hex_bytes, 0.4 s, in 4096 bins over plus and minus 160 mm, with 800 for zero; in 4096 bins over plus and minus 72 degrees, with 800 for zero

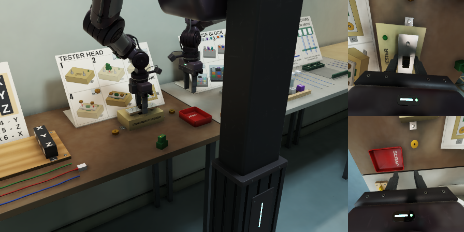R 63 485 1262, 0 100 0, -54 0 84, 42. L -138 539 1174, 0 100 0, 54 0 -84, 41. Base. Camera 602, -1 44 90, 100 1 0

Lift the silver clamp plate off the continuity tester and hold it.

84280A8018008008009D87C980C670800800800B75800800800
